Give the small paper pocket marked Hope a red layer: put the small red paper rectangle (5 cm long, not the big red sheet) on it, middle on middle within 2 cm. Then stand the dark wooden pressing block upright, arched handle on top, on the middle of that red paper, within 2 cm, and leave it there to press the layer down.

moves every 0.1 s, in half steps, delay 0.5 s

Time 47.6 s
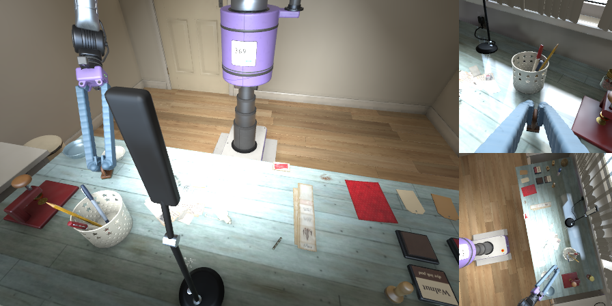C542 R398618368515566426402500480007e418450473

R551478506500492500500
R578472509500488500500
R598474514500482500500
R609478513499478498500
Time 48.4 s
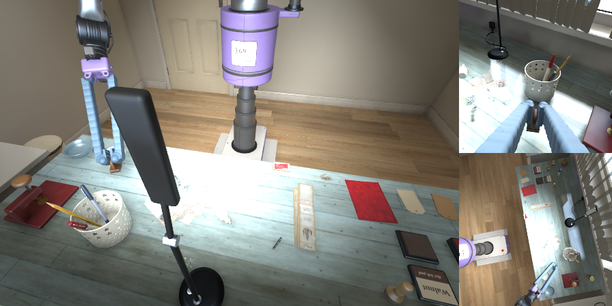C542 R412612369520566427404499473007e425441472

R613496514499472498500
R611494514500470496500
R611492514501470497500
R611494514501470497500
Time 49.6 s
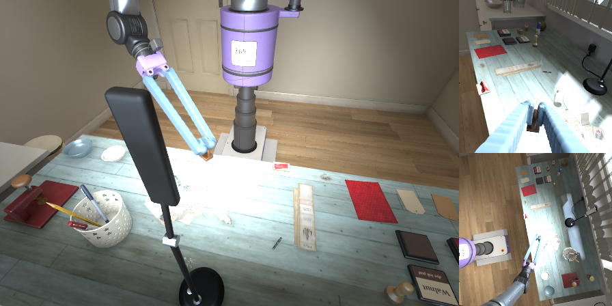C542 R485608376556566450434499425007e448434454

R609498515499474498500
R607502514499474498500
R600506513499476498500
R577506510499482498500
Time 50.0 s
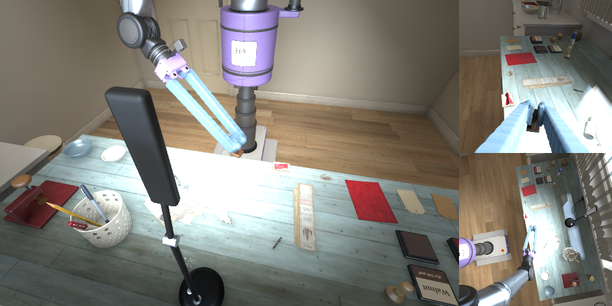C542 R510607378566566465453500412007e461435446

R552506510499490498500
R527500506499496498500
hold
hold
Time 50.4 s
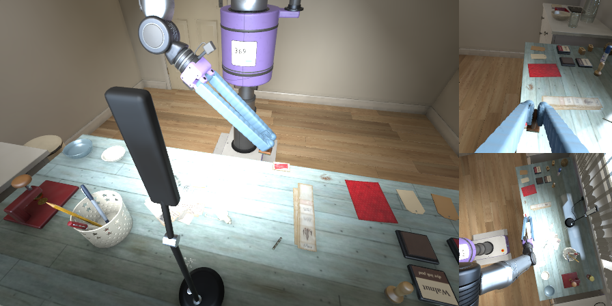C542 R533608381572566479472500404007e475437438

hold
R500514500
R500532500
R500544500
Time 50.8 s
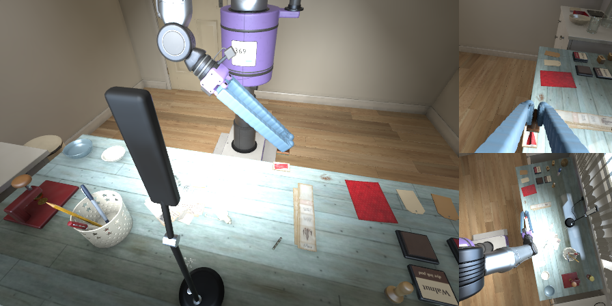C542 R543610382573566484478500402007e479438436

R499546503
R501540502
R500532500
R500524500
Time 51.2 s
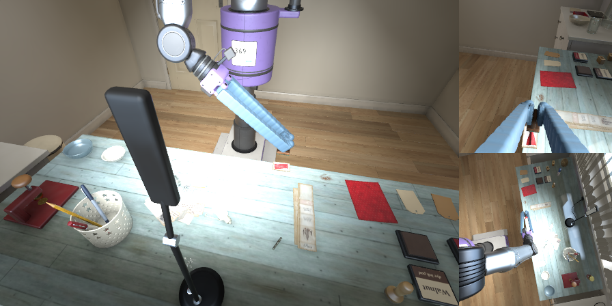C542 R543611382574566484479500402007e479440435

R501516502
R501514502
R501514502
R501516502
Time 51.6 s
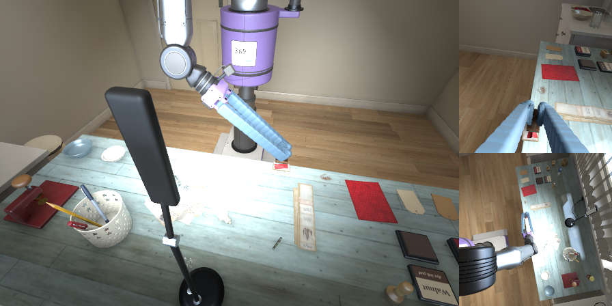C542 R543621382574565484479500402007e477449432

R499514503
hold
hold
hold
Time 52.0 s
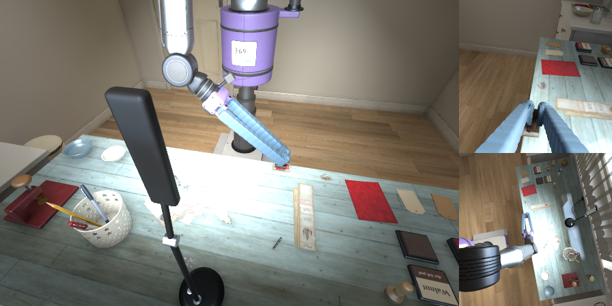C542 R543626382574566484478500402007e477454430

R499506503501500502523
hold
hold
R500496500
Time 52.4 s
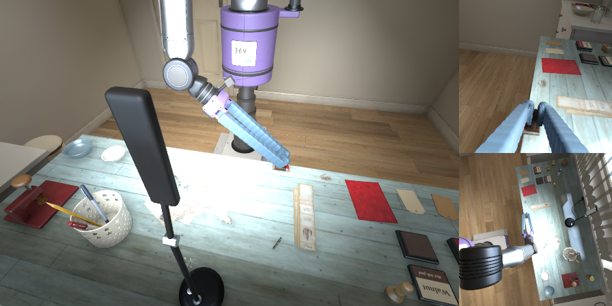C542 R543628382574565483478500402007e477455429

R500494500500500500513
R500484500
R501466502500500500519
R497438503
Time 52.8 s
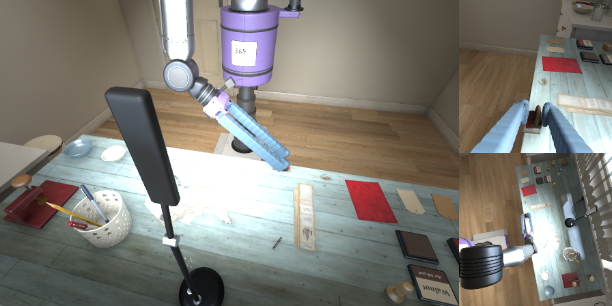C542 R543629382574566484478500402030e477456429

R492416506
R481404506
R473402508
R473414508
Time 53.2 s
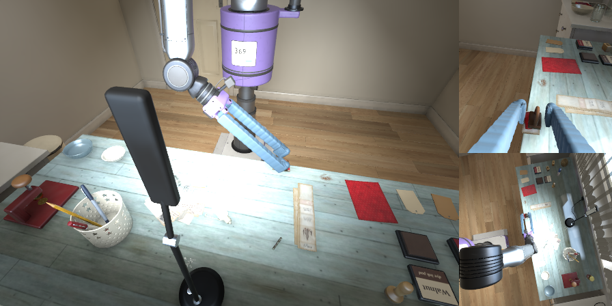C542 R543627382574565484478500402048e477455429

R479436507
R486460504
hold
hold
